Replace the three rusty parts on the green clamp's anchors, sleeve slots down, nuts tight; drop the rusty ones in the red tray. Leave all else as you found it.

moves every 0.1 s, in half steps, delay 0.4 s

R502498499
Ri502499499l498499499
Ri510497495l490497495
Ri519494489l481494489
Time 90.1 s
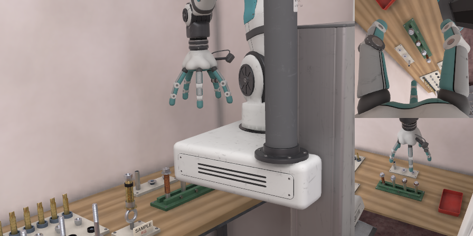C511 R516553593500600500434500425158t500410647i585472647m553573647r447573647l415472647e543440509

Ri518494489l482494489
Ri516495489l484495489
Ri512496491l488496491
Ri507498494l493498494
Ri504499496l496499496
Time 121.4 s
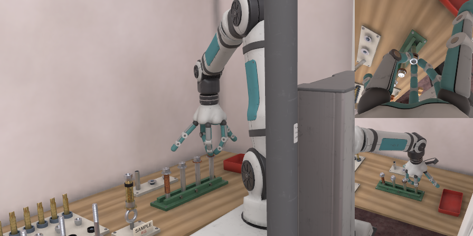C511 R522595598500600501541501409017t500484647i609465633m511512647r490515647l388463629e545492507

R500498500500464500500t500506496i496501503m495495496r504494496l506502505
R500498500500422500500i498501501l506502505
R500498500500398500500t500507496m495494496r505493496l506503504
R500498500500394500500t500508495i501500499m494493495r506492495l506503504
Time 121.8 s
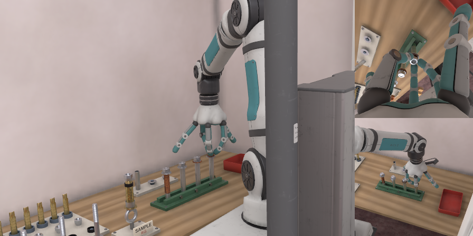C511 R522595598500600501542500409016t500485646i604466637m510512646r490514646l393465634e545492507

R502498499500392500500t500510495m494492495r507491494l506502504
R502496499500392500500i503499498l507502504
R500496497500394500500r508492494l507502504
R502498499500394500500l504501502
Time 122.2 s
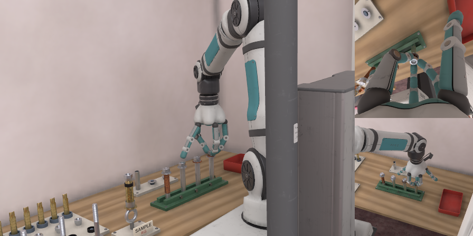C511 R522595598500600500579500439016t500485645i598468642m510512646r490514646l399467638e545492507

R502498499500392500500l504501502
R502498499500392500500
R502498499500392500500
R502498499500394500500
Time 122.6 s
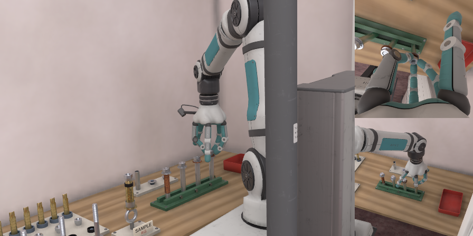C511 R522595598500600501597500524015t500485645i597469642m509512646r490514646l407470644e545492507

R502498499502394499500
R503498500502392499500
R503496500499392498500
R503496500499392498500
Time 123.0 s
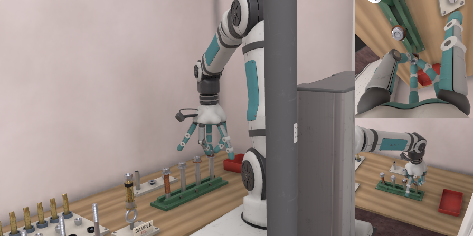C511 R522595598500600500550500587015t500485645i597468642m509512646r490514646l410471645e545492507

R503498500500392500500
R503498500500394500500
R501498502502394499500
R501498502502392499500
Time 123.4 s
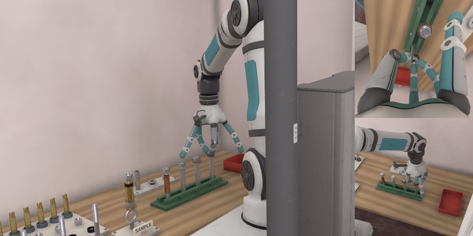C511 R522595598500600500472500596015t500485646i597468642m510511646r490514646l410471645e545492507

R501496502500392500500
R501498502500394500500
R501498502500394500500
R501496502502392499500
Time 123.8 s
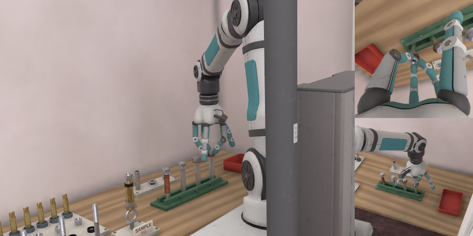C511 R522595598500600500412500547015t500485646i597468642m510511646r491514646l410471645e545492507

R501498502502392499500
R500498500500392500500
R500498500500392500500
R500498500500394500500
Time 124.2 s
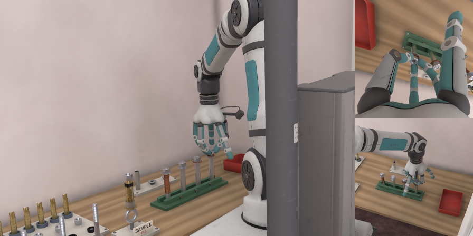C511 R522595598500600500405500469015t500485645i597468642m510511646r491514646l410471645e545492507

R500498500500394500500
R500498500500414500500t500506497i501500499m496496497r503495497
R500498500500456500500t500501500i501500500m500499500r500499500
R500498500500510500500t500499500m501500500r500501500
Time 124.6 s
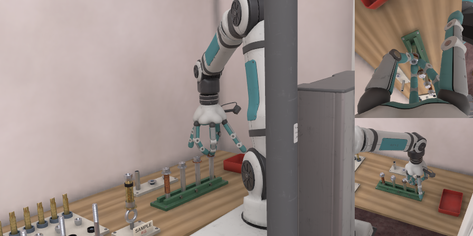C511 R522595598500600500456500410015t500485645i597468642m510512646r491514646l410471645e545492507

R500498500501562502500m501500500
R500498500501594502500t500499499m500501499r500500499
R502500499500606500500i499500501r499501499
R502500499500608500500t500497500i500500501m499503499r498502500l499500499
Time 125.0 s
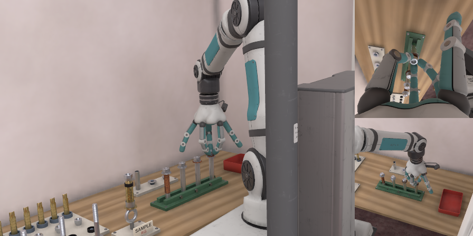C511 R522595598500600500502500400017t500485646i597469642m511512646r490515646l410471645e545492507

R502500499500608500500t500497500r499501500
R502498499500606500500i501500499
R500498500500606503500i506498495r499500500l490497495
R500498500501608502500t500499501i509497494m500501501r499500501l484495490
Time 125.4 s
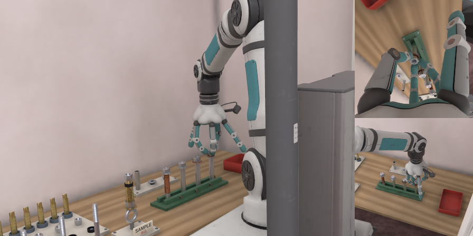C511 R522595598500600501438501421020t500483646i598468642m512514646r490516645l410471645e545492507

R502498499500608500500i515495488m500501501l485495490
R502500499498606501500m500501501l488496491
R502500499498606501500i508497493m500501500l491497493
R502498499500606500500l494498495
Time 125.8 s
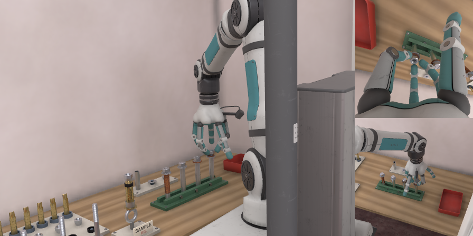C511 R522595598500600501401500490024t500480646i597469642m512516646r489517646l405469642e545492507

R500498500500606500500
R500498500501608502500i504499496
R502500499501608502500l498499498
R502498499500606500500
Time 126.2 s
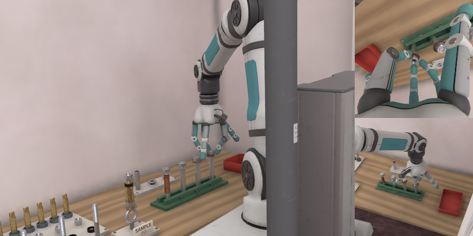C511 R522595598500600500423500564025t500479647i606466635m512517647r488517647l389464631e545492507

R502498499500606500500l498499498
R502500499501606502500
R502500499501608502500
R502498499498608501500
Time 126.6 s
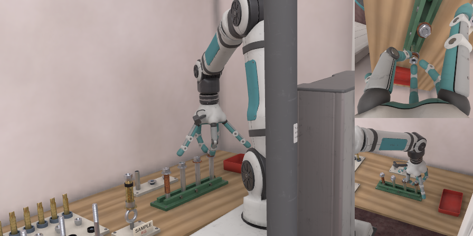C511 R522595598500600501493499600025t500479647i606466636m512517647r488517647l388464630e545492507

R500498500498606501500
R500498500500606500500
R502498499501606502500
R502498499501606502500
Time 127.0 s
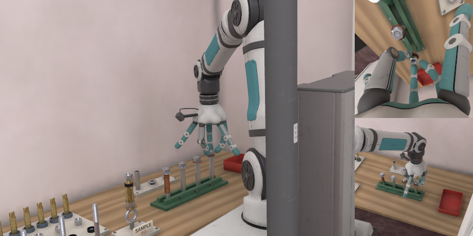C511 R522595598500600501567499574025t500479647i606466636m512517647r488517647l387463629e545492507

R502500499500608500500
R502500499500608500500
R502498499500606500500t500502500i507497493m499498500r501498500
R502498499500606500500t500505500m497496500r503496500
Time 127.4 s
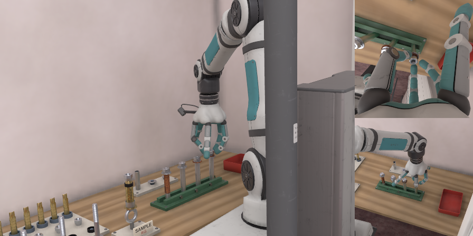C511 R522595598500600501600500504025t500479647i606466636m512517647r488517647l387463629e545492507

R500500500500600500500t500505500r503496500
R500500500501562502500t500505500m497496500r503496500
R502498499501522502500t500501499m499499499r501499499
R502498499500504500500t500505497i503499497m497496497r503495497l501501501
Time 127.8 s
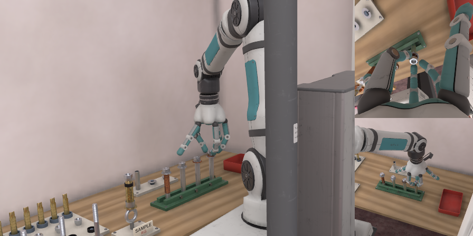C511 R522595598500600500573500431024t500480647i607465635m512516647r488516647l387463629e545492507

Rt500510494i501500500m494493495r505491494l504502504
Rt500509495i497501503m495494496r504492495l507502506
Ri495502504l506502505
Ri494502505l506502505
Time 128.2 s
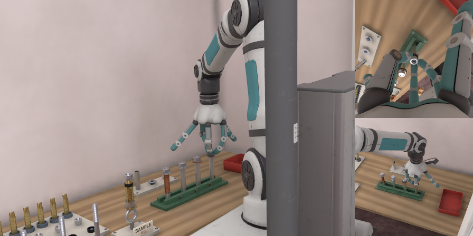C511 R522595598500600501541501409018t500483647i608464633m510514647r490514647l387463629e545492507

R502498499500476500500i494502505l506502505
R502498499500434500500i495502504l506502505
R502496499500404500500t500509495i497501502m496493496l506502504
R502496499500394500500t500510494r506492495l503501502
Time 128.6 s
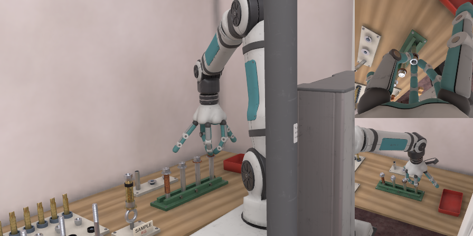C511 R522595598500600500542500409016t500484646i605466636m509513646r491513646l394465635e545492507

R502498499500392500500t500512493m496491495r508491494
R502498499500392500500l503501502
R502496499500392500500
R502496499500392500500r507491494
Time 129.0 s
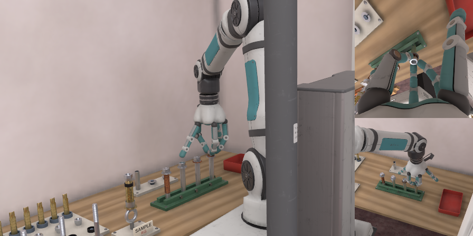C511 R522595598500600500581500442016t500484646i599468640m508513646r490513646l401468640e545492507

R502496499502392499500
R502496499502394499500
R503496500500394500500
R501498502500392500500
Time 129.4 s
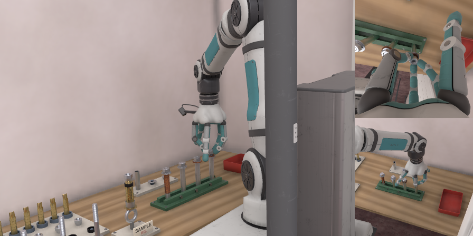C511 R522595598500600500600500509015t500484646i597469642m509513646r490513646l402468641e545492507

R501498502500392500500
R503496500500394500500
R503496500500394500500
R500496500502392499500
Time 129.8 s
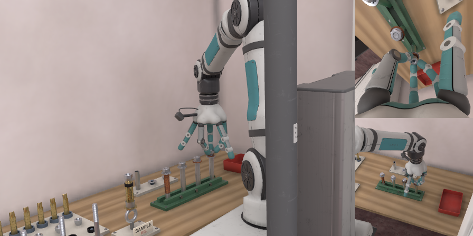C511 R522595598500600500555500583015t500484646i596469642m509513646r490512646l404469642e545492507

R500496500502392499500
R500496500500392500500
R500498500500394500500
R500498500502394499500
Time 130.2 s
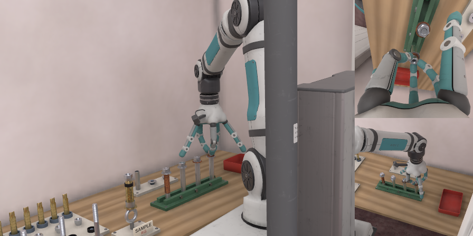C511 R522595598500600500478500598015t500484646i596469642m509513646r491512646l404469642e545492507

R500496500502392499500m497491495r507493495
R502496499499392498500
R502498499499392498500
R502498499500394500500
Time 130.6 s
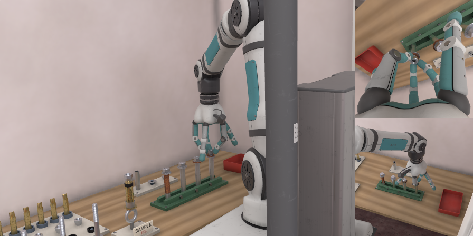C511 R522595598500600500415499552014t500484646i596469642m509513646r491511646l404469642e545492507

R502496499500394500500
R502496499500392500500
R502498499502392499500
R502498499502394499500
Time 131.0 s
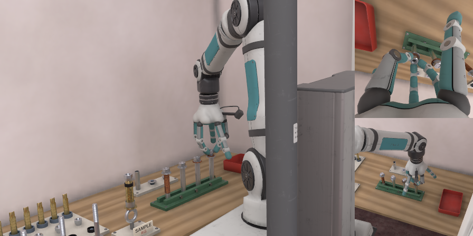C511 R522595598500600500403500475014t500485646i596469642m510513646r491512646l404469642e545492507

R502496499500394500500m495489495
R502496499500402500500t500508496i502499499m497492496r505495496
R503498500500442500500t500502499i501500500m499498499r501498499
R503498500500492500500t500499500m500500499r500501500
